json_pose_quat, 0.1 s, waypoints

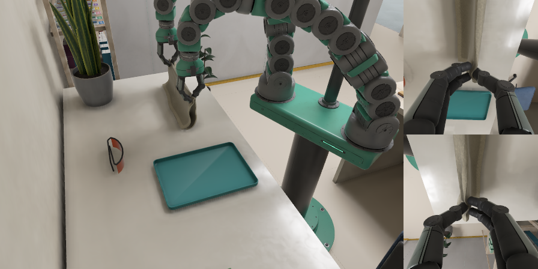R 420 -514 125, 1 0 -100, 92 -39 1, 0, tips 0 -13 145, 12 2 146, -12 2 146. L 533 -250 123, 0 -1 -100, -92 39 0, 0, tips 0 10 145, 12 -6 147, -12 -5 147. Camera 1120 437 692, -53 -57 -63, -73 68 0
{"right": {"position": [0.420, -0.514, 0.125], "rotation": [0.002, 0.835, 0.551, 0.002], "gripper": 0.000, "thumb": [0.000, -0.013, 0.145], "index": [0.012, 0.002, 0.146], "middle": [-0.012, 0.002, 0.146]}, "left": {"position": [0.533, -0.250, 0.123], "rotation": [0.001, 0.550, -0.835, 0.003], "gripper": 0.000, "thumb": [0.000, 0.010, 0.145], "index": [0.012, -0.006, 0.147], "middle": [-0.012, -0.005, 0.147]}}

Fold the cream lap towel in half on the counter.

{"right": {"position": [0.374, -0.492, 0.080], "rotation": [0.009, 0.834, 0.551, 0.007], "thumb": [0.000, 0.008, 0.134], "index": [0.012, -0.013, 0.137], "middle": [-0.012, -0.014, 0.137]}, "left": {"position": [0.486, -0.228, 0.078], "rotation": [-0.007, 0.553, -0.833, 0.009], "thumb": [0.000, -0.013, 0.133], "index": [0.012, 0.012, 0.138], "middle": [-0.012, 0.013, 0.138]}}
